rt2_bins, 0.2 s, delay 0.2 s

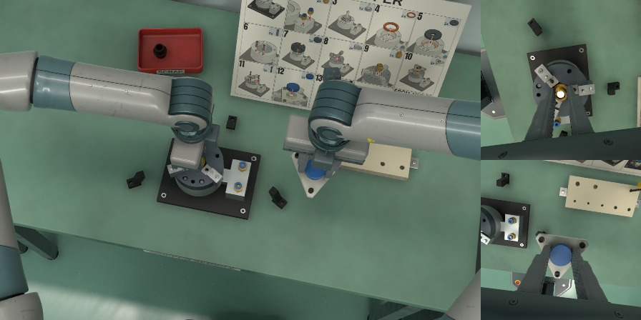R 501 -137 202, 0 0 -100, -8 -100 0, 37. L 518 82 119, 0 0 -100, 100 -8 0, 20. Base. Camera 119 -40 1328, 32 3 -95, 13 -99 1

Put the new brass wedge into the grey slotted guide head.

0 128 128 128 128 128 128 254 128 127 130 128 128 128 255 128 128 128
